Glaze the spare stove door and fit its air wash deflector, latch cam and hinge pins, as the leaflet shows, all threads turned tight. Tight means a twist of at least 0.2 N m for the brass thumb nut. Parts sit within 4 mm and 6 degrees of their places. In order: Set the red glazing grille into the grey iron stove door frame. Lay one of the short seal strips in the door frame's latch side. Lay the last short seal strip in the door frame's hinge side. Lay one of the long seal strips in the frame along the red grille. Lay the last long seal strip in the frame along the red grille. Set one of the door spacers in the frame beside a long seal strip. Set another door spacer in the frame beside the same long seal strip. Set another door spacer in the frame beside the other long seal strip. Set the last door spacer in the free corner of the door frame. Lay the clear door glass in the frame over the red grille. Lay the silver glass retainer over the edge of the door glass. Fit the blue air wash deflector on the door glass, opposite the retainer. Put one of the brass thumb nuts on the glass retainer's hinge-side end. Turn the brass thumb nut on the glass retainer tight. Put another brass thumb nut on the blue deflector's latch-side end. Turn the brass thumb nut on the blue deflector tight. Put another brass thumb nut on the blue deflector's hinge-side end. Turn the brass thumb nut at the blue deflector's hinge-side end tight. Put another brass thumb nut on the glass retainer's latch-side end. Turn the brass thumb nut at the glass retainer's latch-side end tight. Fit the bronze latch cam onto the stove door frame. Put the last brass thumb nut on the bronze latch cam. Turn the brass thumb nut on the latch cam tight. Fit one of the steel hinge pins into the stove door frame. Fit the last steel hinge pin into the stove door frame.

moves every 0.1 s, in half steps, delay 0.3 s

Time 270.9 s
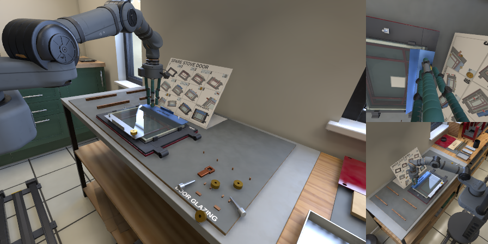C525 R465580474499600500466500594032e449488420

hold
R500500500500500500500
hold
hold
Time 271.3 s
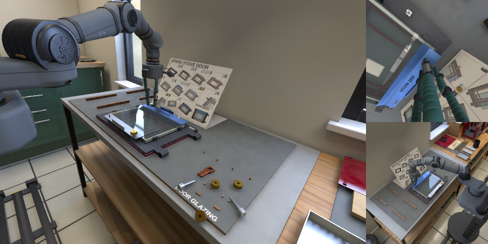C525 R465580474499600500440500580032e449488420

R500500500500546500481
R500500500500592498500
R500500500500612498500
R500500500500612500500
R502500500500612500500
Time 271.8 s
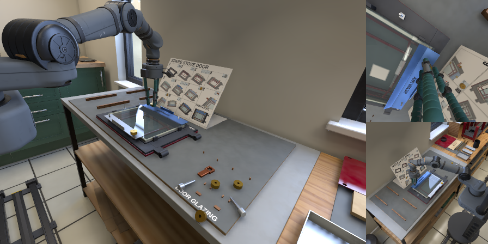C525 R465580474500600500469500595026e448488420

R502500500500612500500
R502500500500610500500e502502498
R502500500500612500500
R502500500500612500500
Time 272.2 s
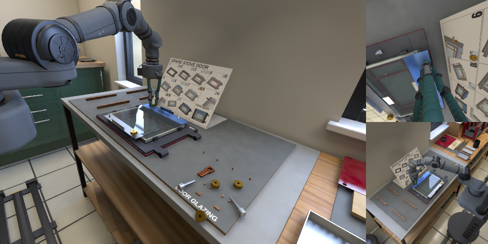C525 R465580474500600500549500587024e448487421

R502500500500612500500
R502500500500612500500
R502500500500612500500e502502496
R502500500500612500500
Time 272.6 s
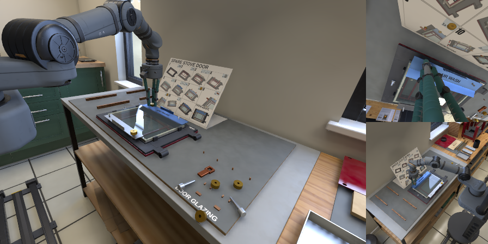C525 R465580474500600500598500522023e448487421

R502500500500612500500
R502500498500612500500
R502500498500612500500
R502500498500610500500
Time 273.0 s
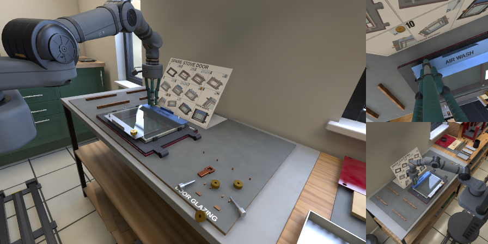C525 R465580474500600500582500443023e448488421

R500500498500612500500
R500500498500612500500
R500498498500610500500e502502498
R500498498500612500500
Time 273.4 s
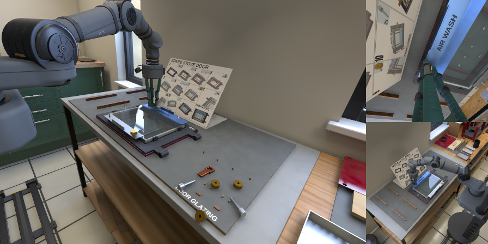C525 R465580474500600500513500401023e448487421

R500498498500612500500
R500498500500612500500
R500498500500608500500
R500500500500490500500
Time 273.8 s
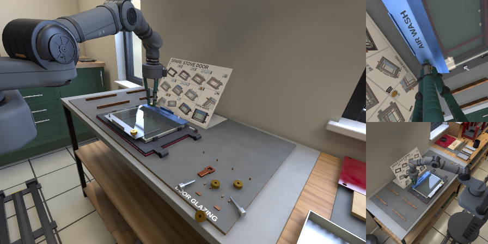C525 R465580474500600500436500423023e448487421

hold
hold
hold
hold
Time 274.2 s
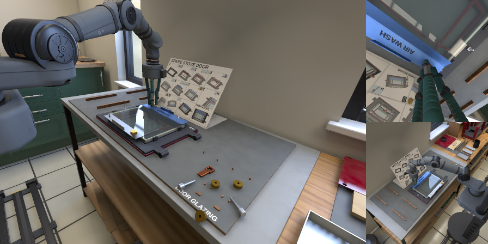C525 R465580474500600500425500434023e448486421

R502500498500512500500
R502500498500522500500
R502500498500530500500
R500500500500492500500
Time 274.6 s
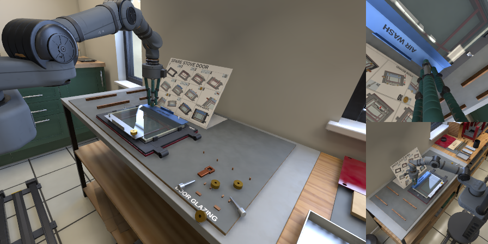C525 R465580474500600500424500435023e448486421

hold
R500500500500490500500
hold
hold
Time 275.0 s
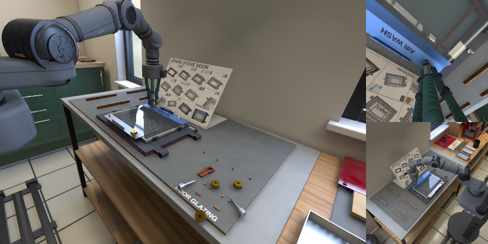C525 R465580474500600500423500436023e448486421

R500500500500500500511
hold
hold
R500500500
hold
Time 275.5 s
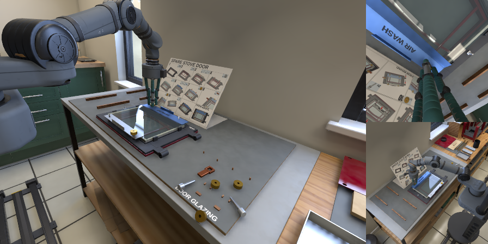C525 R465580474500600500423500436032e448486421

hold
R503482494500496500500
R510466483500490500500
R528466455500484500500
R545476429500480500503
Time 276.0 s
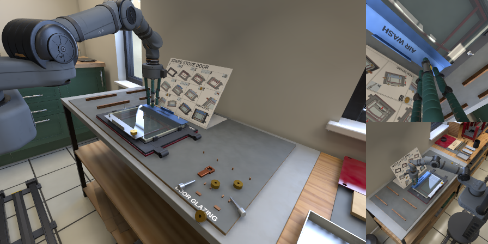C525 R465579473500600500424500435034e448485421

R557486412500478500500
R559494405498478500500
R556500404498480502500
R557500406498480502500
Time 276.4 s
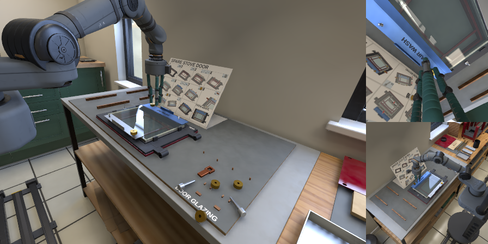C525 R474573460501600501434501425037e454475410

R559500405498480500500
R561500405498480500500
R559500405500480500500
R559500407500480500500
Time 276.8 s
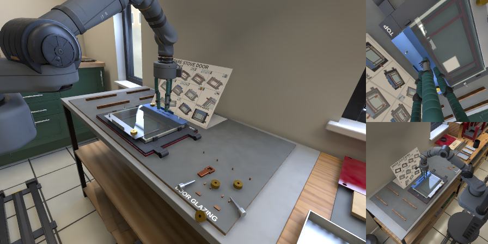C525 R487573440500600500446500416037e462468396

R559500405498480500500
R559500405498480500500e537498434
R559500405498480500500e535498432
R560500403500480500500
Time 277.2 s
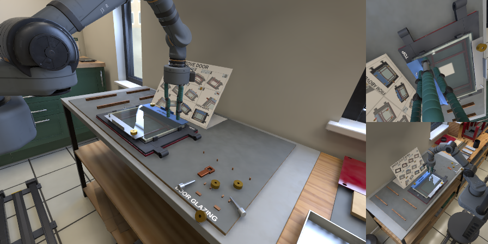C525 R500573420500600501460501409037e470464383

R559500405500480500500
R559500405498478500500
R559500405498478500500
R560500403500478500500
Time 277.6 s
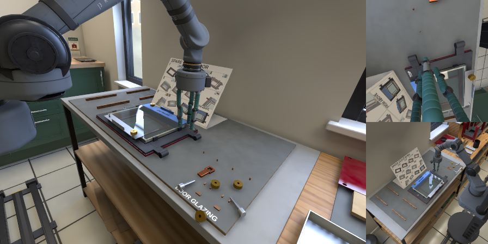C525 R512573399500600501474501403037e478464368

R558500404500478500500
R559500405500478500500
R559500405498478500500
R561500405498478500500
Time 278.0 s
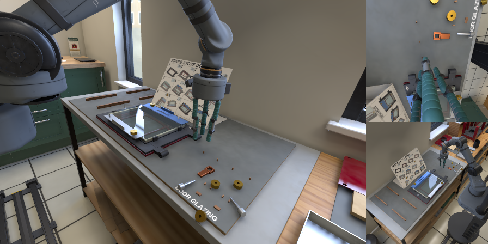C525 R525573379500600501490500400037e485465355

R559500405500478498500
R557502408500480498500
R548514421500482498500
R536528442500486500500
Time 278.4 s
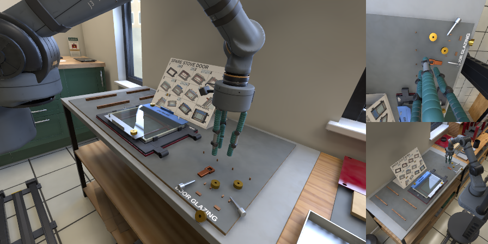C525 R538573359499600500507500400037e492468343

R519532470
R507526489
R502516500
R500510500
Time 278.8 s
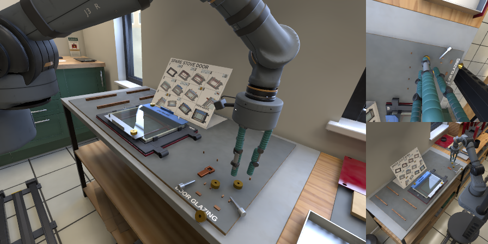C525 R546578346499600501517501401037e497475335

hold
hold
hold
hold
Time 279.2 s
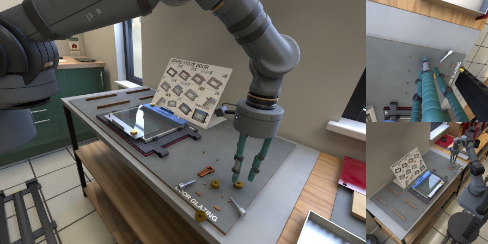C525 R546581346500600500517500401037e498476335

hold
R500516502
R502530504
R502536504
R500530502
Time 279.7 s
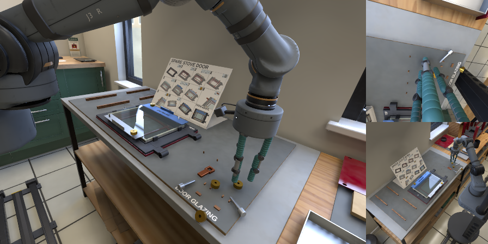C525 R546582346500600500517500401037e498477335

R500518500
R500506500
hold
R500500500500500498463
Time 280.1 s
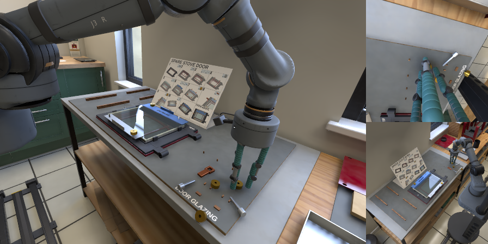C525 R547588347499600500517500401037e500480336

hold
R500500500500500500500
hold
hold
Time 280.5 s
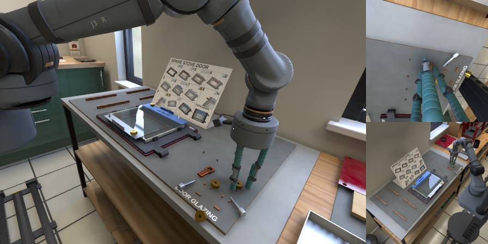C525 R547588347500600500517500401032e500480336

hold
hold
hold
hold
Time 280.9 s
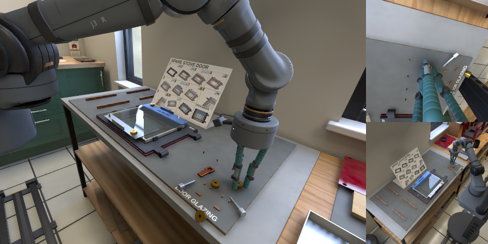C525 R547588347500600500517500401024e500480336

hold
R500480500500490500500
R498460502500476500500
R495436509500460500500
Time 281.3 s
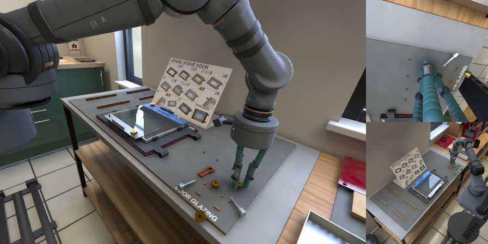C525 R547588347500600500517500401023e500480336

R490426521500448500500
R478436544498438502500
R465458568498434502500
R457480589498436502500e470482545
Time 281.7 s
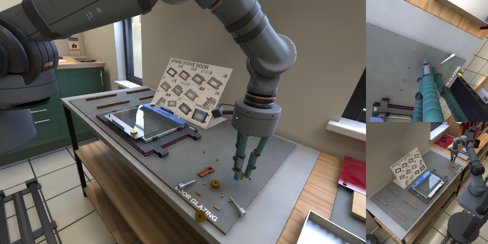C525 R546576349501600501543500410023e496473336

R454492597500438500500
R454500597500440500500
R452500599500440502500
R452500599500440502500
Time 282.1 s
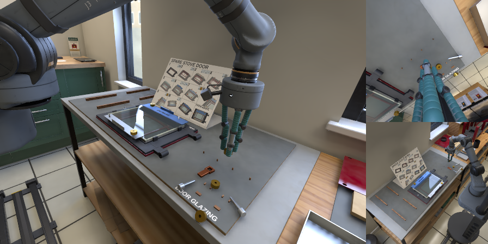C525 R537570366501600500580499440023e489468345

R452500597500440502500
R453500593500440500500
R457500589500438500500
R458500583502436500500
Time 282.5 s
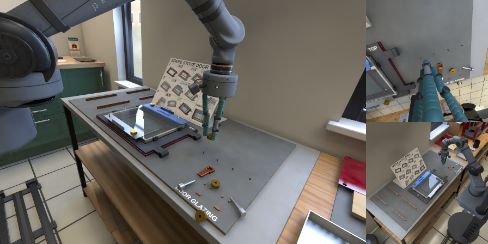C525 R527570387500600500598500481023e484467358

R460500581502434500500
R460500581500434500500
R460500583500432500500
R462500584500432500500
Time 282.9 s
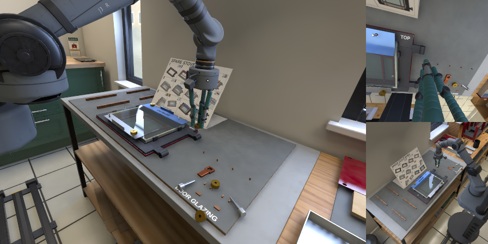C525 R517570405500600500596500528023e479468370

R460500583500432500500
R460500581502432500500
R460500581502434500500
R463502572500438500500
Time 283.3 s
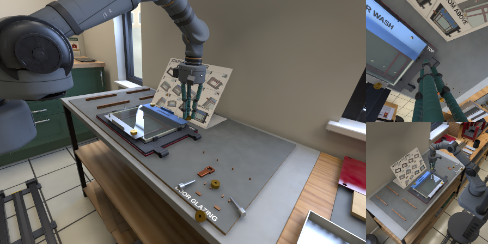C525 R508570423500600499570500571023e475471382

R470502563500444500500
R478506544502462500500
R489510525502482500500
R495510511502492500500
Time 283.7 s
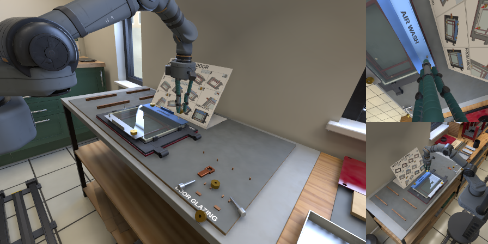C525 R500570438500600500530500595023e470475393

R498508504
hold
hold
hold
